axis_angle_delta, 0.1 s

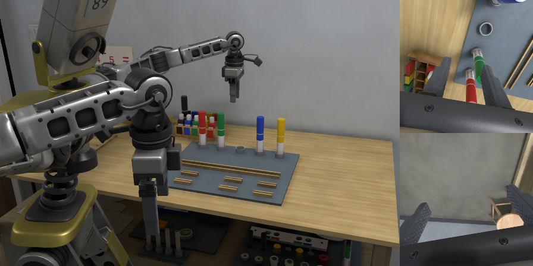R 301 -364 1128, 0 0 -100, 0 100 0, 110. L 449 539 1031, -1 0 -100, -25 -97 0, 44. Base. Camera 423 -987 1524, -7 92 -38, 100 6 -4

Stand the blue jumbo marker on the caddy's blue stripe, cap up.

right position: 0.0 0.0 0.0
left position: 4.3 -3.5 -0.2; rotation: 0.00 0.00 -1.00 1.5
base: 0.0 0.0 0.0
